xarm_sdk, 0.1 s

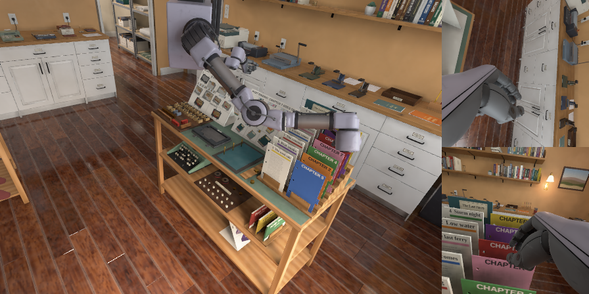R 633 -353 323, -2 60 -80, 82 46 32, 13, tips 15 33 125, 22 61 126, 5 61 125, -11 40 66, -27 38 60. L 405 512 355, 94 29 -18, 33 -58 75, 13, tips 15 -33 125, 22 -61 126, 5 -61 125, -11 -40 66, -27 -38 60. Base. Camera 86 -1233 867, 7 82 -56, 100 -2 8
right.set_servo_cartesian([633.1, -353.3, 322.5, 157.9, -30.4, 130.9])
right.set_gripper_position(116)
right.move_thumb(15.1, 32.9, 124.6)
right.move_index(21.7, 60.8, 125.6)
right.move_middle(5.0, 61.1, 125.2)
right.move_ring(-11.3, 40.0, 66.2)
right.move_little(-27.1, 37.9, 59.9)
left.set_servo_cartesian([404.7, 511.6, 355.1, 103.8, -39.7, 98.4])
left.set_gripper_position(115)
left.move_thumb(15.1, -33.0, 124.5)
left.move_index(21.7, -60.8, 125.6)
left.move_middle(5.0, -61.0, 125.2)
left.move_ring(-11.3, -40.0, 65.7)
left.move_little(-27.1, -37.9, 59.9)
base.move(0.0, 0.0, 0.0)

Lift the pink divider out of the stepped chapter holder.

right.set_servo_cartesian([630.2, -351.2, 316.5, 157.9, -30.3, 130.9])
right.set_gripper_position(117)
right.move_thumb(15.2, 32.9, 124.8)
right.move_index(21.6, 60.6, 125.8)
right.move_middle(5.0, 60.5, 125.8)
right.move_ring(-11.4, 40.4, 66.3)
right.move_little(-27.1, 37.9, 60.0)
left.set_servo_cartesian([404.8, 511.6, 355.1, 103.8, -39.6, 98.3])
left.set_gripper_position(112)
left.move_thumb(15.2, -32.9, 124.6)
left.move_index(21.5, -60.8, 125.6)
left.move_middle(5.0, -60.5, 125.4)
left.move_ring(-11.3, -40.0, 65.6)
left.move_little(-27.1, -37.9, 60.0)
base.move(0.1, 0.3, 0.0)
